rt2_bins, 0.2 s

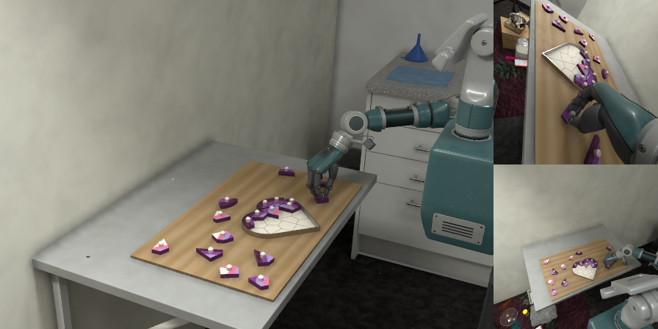R 430 -263 36, 0 0 -100, 57 82 0, 6, tips 15 36 124, 24 57 125, 7 57 125, -10 40 63, -21 40 56. Base. Camera -103 1299 849, 41 -82 -41, -89 -45 2

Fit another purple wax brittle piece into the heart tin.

0 128 128 129 128 128 128 255 128 128 128 128 128 128 128 128 128 128 128 128 128 128 127 128 128 128
